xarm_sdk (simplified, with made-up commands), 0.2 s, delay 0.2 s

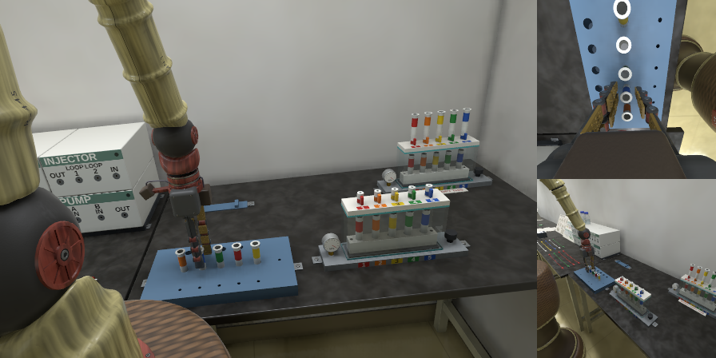R 412 -187 870, 1 0 -100, -96 29 -1, 35. Base. Camera -278 -142 1352, 86 -28 -43, -35 -93 -9
arm.set_servo_cartesian([411.6, -186.8, 870.0, -179.4, 0.0, -106.8])
arm.set_gripper_position(224)
base.move(0.0, 0.0, 0.0)

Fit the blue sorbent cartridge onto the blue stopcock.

arm.set_servo_cartesian([411.4, -186.7, 870.0, -179.5, 0.0, -106.8])
arm.set_gripper_position(44)
base.move(-0.1, -0.2, 0.0)
